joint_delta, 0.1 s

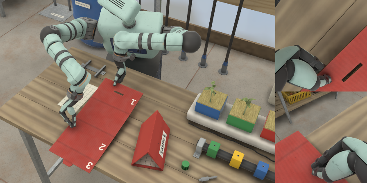R joints 136 47 -105 73 -115 92 -53, 733 -120 43, 47 39 -79, 6 -91 -41, 0, tips 11 33 104, 18 40 105, 3 40 104. L joints 141 52 -84 119 -106 92 52, 490 4 62, 78 -28 -56, 53 -19 83, 0, tips 13 -33 104, 19 -43 106, 4 -44 105. Torso joints 68. Base. Camera 1457 278 1027, -69 -12 -71, -17 98 0

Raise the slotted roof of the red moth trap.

R500539544552595564503500t501504499i500501500m500499500 L499506512545500503539500t501484493i498511495m500505497 B500500500
